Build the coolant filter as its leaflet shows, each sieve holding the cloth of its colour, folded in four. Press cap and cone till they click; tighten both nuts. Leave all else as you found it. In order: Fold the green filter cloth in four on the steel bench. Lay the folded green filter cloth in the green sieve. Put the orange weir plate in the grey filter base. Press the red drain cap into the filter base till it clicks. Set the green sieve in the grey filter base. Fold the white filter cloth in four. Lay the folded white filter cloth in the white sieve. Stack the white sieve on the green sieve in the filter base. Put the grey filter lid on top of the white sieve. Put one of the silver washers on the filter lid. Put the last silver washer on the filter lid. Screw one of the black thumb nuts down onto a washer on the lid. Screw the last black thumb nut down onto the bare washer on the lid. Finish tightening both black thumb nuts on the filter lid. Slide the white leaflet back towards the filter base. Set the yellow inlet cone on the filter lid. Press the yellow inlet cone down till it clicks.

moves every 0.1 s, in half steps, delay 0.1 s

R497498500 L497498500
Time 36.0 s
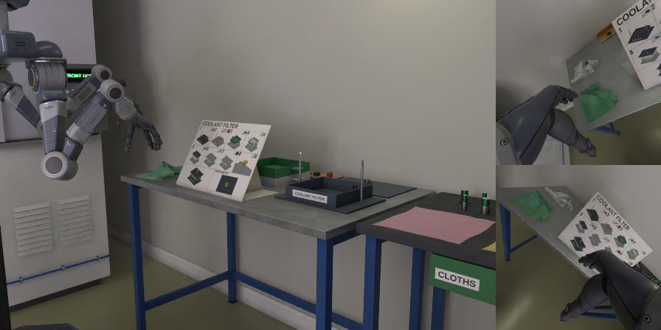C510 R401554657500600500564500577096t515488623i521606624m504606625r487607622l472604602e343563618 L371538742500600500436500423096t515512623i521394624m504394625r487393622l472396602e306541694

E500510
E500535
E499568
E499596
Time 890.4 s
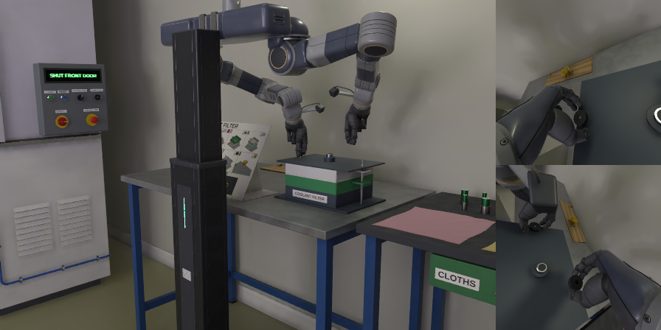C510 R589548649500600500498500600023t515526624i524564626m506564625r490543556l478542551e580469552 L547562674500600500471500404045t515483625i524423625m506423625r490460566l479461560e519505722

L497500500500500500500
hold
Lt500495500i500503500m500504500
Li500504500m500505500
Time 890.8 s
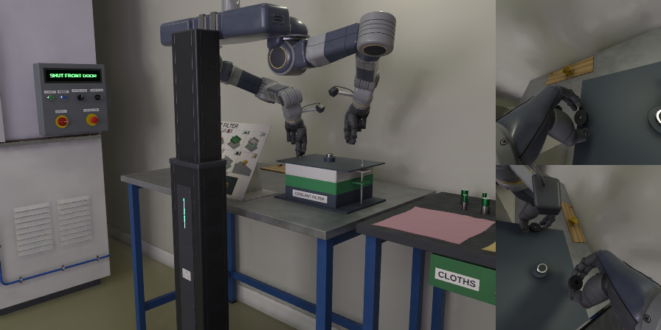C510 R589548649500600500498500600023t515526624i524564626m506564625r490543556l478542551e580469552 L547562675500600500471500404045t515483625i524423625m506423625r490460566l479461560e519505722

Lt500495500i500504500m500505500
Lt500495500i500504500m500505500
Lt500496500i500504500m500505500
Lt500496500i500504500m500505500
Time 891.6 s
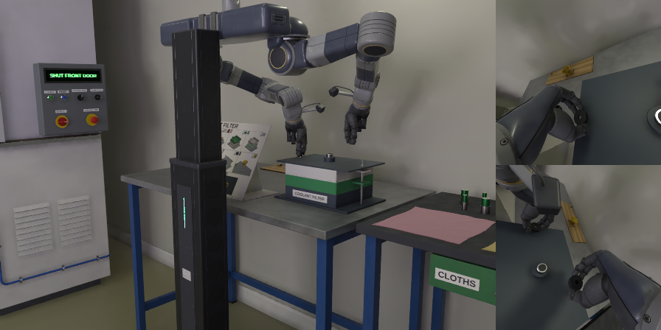C510 R589548649500600500498500600023t515526624i524564626m506564625r490543556l478542551e580469551 L547562674500600500471500404027t515475625i524432625m506434626r490460566l479461560e519505722

Lt500492499i500502499m500503499
Lt501481496i499506498m500508497r500500497l500500498
Li499507497m500509496l501500497
Lt502481495i499509497m500509496r500500497
Lt502481494i499510497m500510496r500500497l501499497
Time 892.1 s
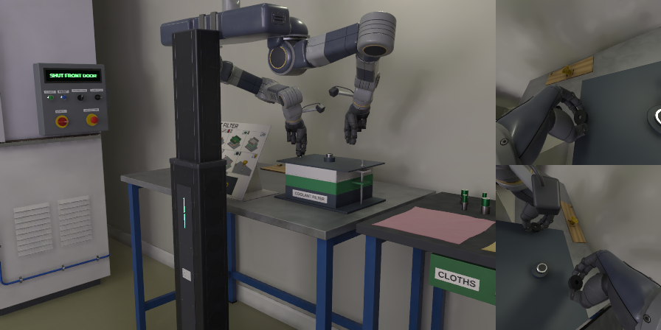C510 R589548649500600500498500600023t515526624i524564626m506564625r490543556l478542551e580469551 L547562674500600500471500404024t515473624i524434625m506435625r490460564l479460558e519505722

Lr500500497
Ll500500498
L497498500500502500500r500500497l500500498
L497500500500516500500e504476508
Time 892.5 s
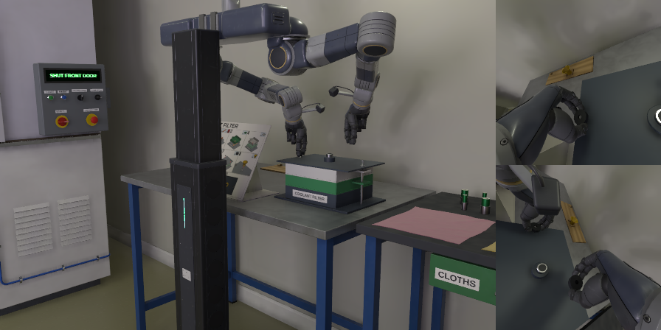C510 R589548649500600500498500600023t515526624i524564626m506564625r490543556l478542551e580469551 L547562674500600500471500404023t515473624i524434625m506436625r490460561l479460555e519505722

L497502500500528500500e507456513
L497502500500520500500r500499498l500499498
hold
L497500500t502478493i498511497m499511496r500499498l500499498
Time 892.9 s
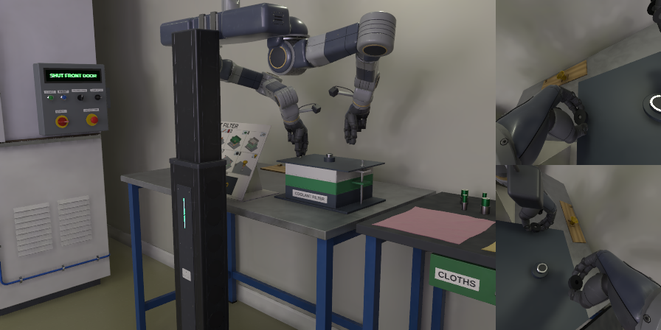C510 R589548649500600500498500600023t515526624i524564626m506564625r490543556l478542551e580469552 L547562674500600500458500409023t515473624i524434625m506436625r490459558l478459553e519499724

Lt502475492i498512496m499512495r500499499
L497500500500504500500t502473491i498514496m499513495r500499499e502492501
L497500500500524500500t501480494i498510497m500509496e505458514
L497500500498546499500m500509497r499499499e498444522
L497500500498556499500i498509497r499499499
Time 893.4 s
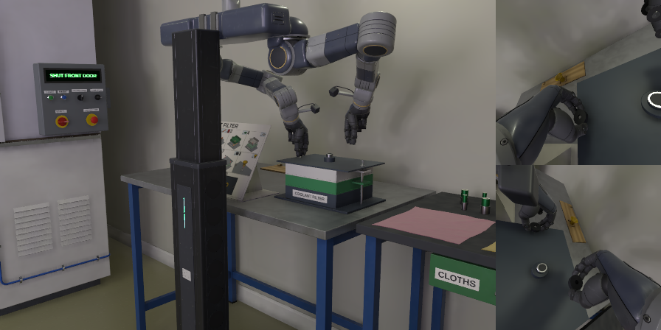C510 R589548649500600500498500600023t515526624i524564626m506564625r490543556l478542551e580469552 L547562674500600500451500413023t515473624i524435625m505436625r490458557l478459551e520495725

L497500500500556500500
L497500500500556500500
L497500500500556500500t502478493i499511497m500510496
L497500500500556500500t502475491i499512496m500512495
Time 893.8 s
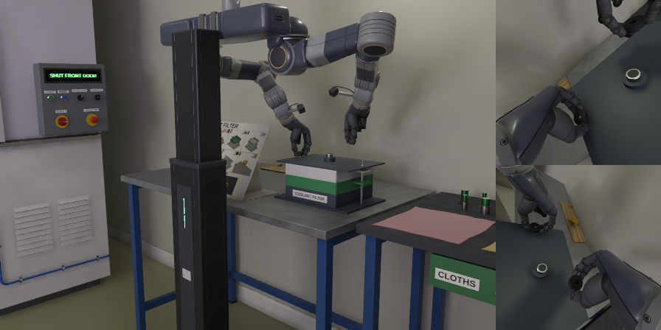C510 R589548649500600500498500600023t515526624i524564626m506564625r490543556l478542551e580469552 L547562674500600500419500441023t515473624i523434625m506436625r490457556l478458551e516487732

L497500500498556499500t502473490i498514496m500513494
L497500500498556499500e462460536
L497500500500552500500
L497500500500532500500t501476492i498513497m500511496
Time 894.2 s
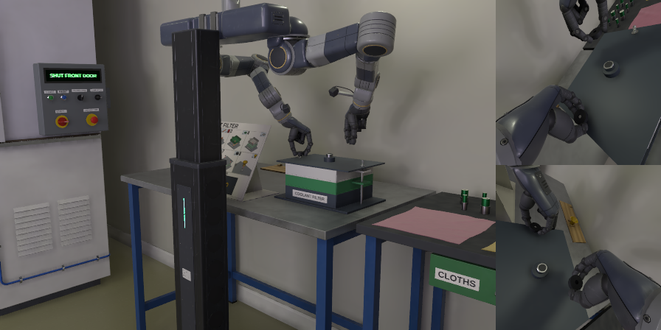C510 R589548649500600500498500600023t515526624i524564626m506564625r490543556l478542551e580469551 L547562674500600500401500486022t515472624i524434625m506436625r489457556l478458551e507477742

Lt502473491i498514496m500513495
Lt501477492i499513496m500511495
Lt501475491m500512495
L496500499498504499500t501477492i498512496m500511495r500499499l500499499
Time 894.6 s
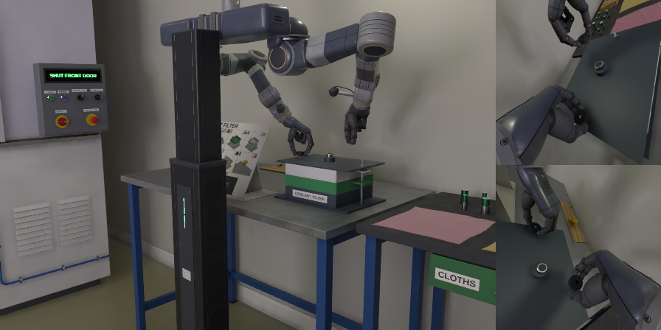C510 R589548649500600500498500600023t515526624i524564626m506564625r490543556l478542551e580469551 L547562674500600500400500495023t516472624i524434625m506436625r489457556l478458551e506477743

L496500499500526500500t500481494i498509497m500509496e487478507
L497500500500548500500
L497500500500556500500t502479493i498511497m499511496e476446512
L494500501500558500500t502476492i498512497m499512496
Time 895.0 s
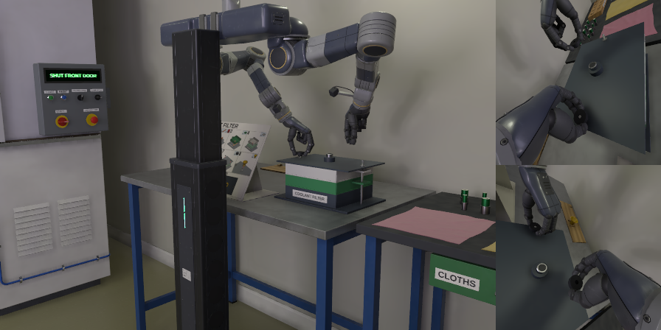C510 R589548649500600500498500600023t515526624i524564626m506564625r490543556l478542551e580469551 L547562674500600500401500514023t515473624i524434625m506436625r490457555l478457550e503472744

L497500500500558500500t502473491i498514496m499514495e495434491
L497500500497558500500
L497500500497558500500l501501501
L497500500500558500500r500500501
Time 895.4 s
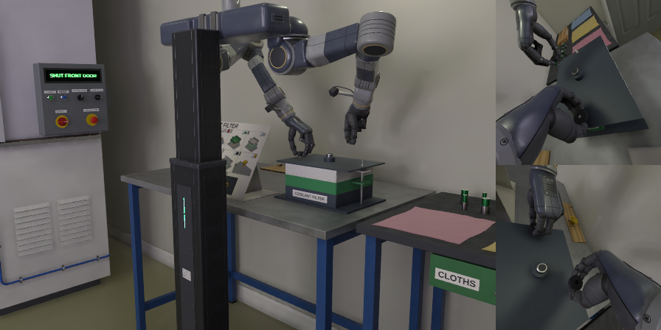C510 R589548649500600500498500600023t515526624i524564626m506564625r490543556l478542551e580469551 L547562674500600500416500555022t515472624i524434625m505436625r490457555l478457550e501459742

L497500500500558500500
L497500500500554500500e529468454
L496500502500534500500
hold
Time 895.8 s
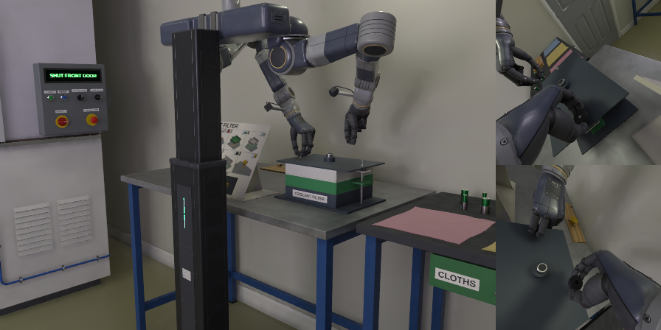C510 R589548648500600500498500600023t515526624i524564626m506564625r490543556l478542551e580469551 L547562674500600500447500585022t515472624i524434625m505436625r490457556l478458551e507448731

hold
L496500499500524500500
L496500499500548500500e515506487
L496500499500556500500e513522500
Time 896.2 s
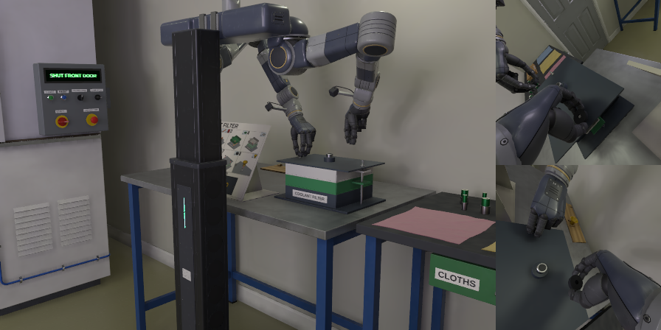C510 R589548649500600500498500600023t515526624i524564626m506564625r490543556l478542551e580469552 L547562674500600500458500591022t515472624i524434625m505436625r490457556l478458551e509447729

L496500499500558500500t501481494i498511497m501510496r500500499e511532509
L496500499500558500500t501482494e513538510
L494500501500556500500e511544511
L494500501500556500500i499510497m500510496e513550510
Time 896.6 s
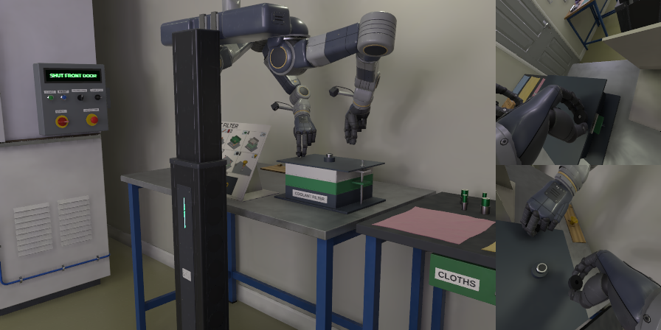C510 R589548649500600500498500600023t515526624i524564626m506564625r490543556l478542551e580469551 L547562674500600500506500600023t515472624i523434625m506436625r490457556l478458551e512455731

L496500502500558500500e514554508
L496500502500558500500t502478493i499511496m500511495e515554504
L496500502500554500500t501481494i499510497m500510496
L496500502500532500500
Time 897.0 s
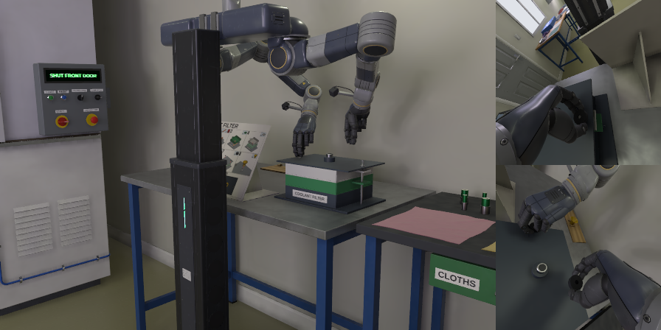C510 R589548649500600500498500600023t515526624i524564626m506564625r490543556l478542551e580469551 L547562674500600499548501588023t514472624i524434625m506435625r490457556l478458551e515465731

L496500502502510501500t502479493i498511497m500511495
Lt503476492i498512497m500513495
L496500502500500500500t503473490i498514496m500514494
hold
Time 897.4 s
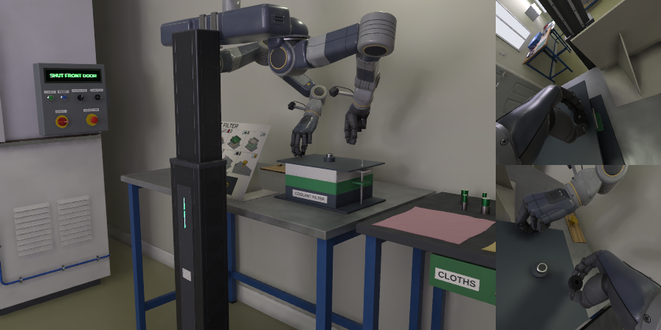C510 R589548648500600500498500600023t515526624i524564626m506564625r490543556l478542551e580469551 L547562674499600500556500583023t514472624i524434625m506435625r490457556l478458551e516465730

L496500502500504500500
L496500502500524500500t504474491e507524498
L496500502501546498500
L496500502501554498500
